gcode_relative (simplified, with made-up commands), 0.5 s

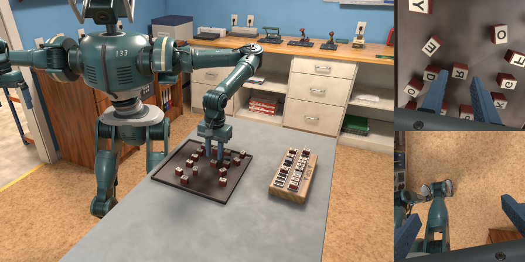R 271 -310 1076, 0 0 -100, 0 -100 0, 110. L 302 413 921, -1 1 -100, -39 -92 0, 32. Base. Camera 1123 431 1488, -86 -8 -50, -9 100 -1

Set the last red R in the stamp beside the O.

T2 G91 G1 X-0.8 Y-0.4 Z-25.6 A0.0 B0.0 C-0.5 S31.9
